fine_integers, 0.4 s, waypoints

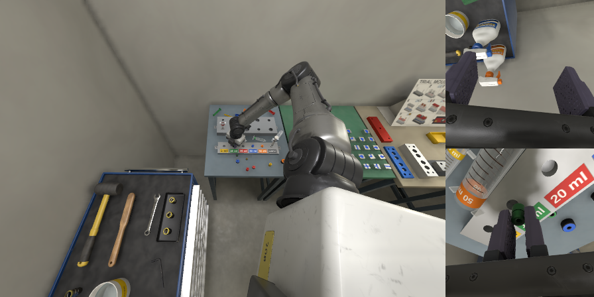R 270 -541 58, 0 0 -100, -94 33 0, 15. L 338 487 579, 0 0 -100, 0 100 0, 94. Base. Head -71 60. Camera 182 -63 824, 16 -48 -86, -95 -32 0
26978,-54082,5815,-18124,25659,76,1490,33791,48677,57855,-1,31416,2,9400,0,0,0,-12405,10399

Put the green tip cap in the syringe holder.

27802,-54177,5509,-17694,26003,-22,1016,33743,48711,57896,2,31421,-6,9400,-1,-1,4,-12387,10397
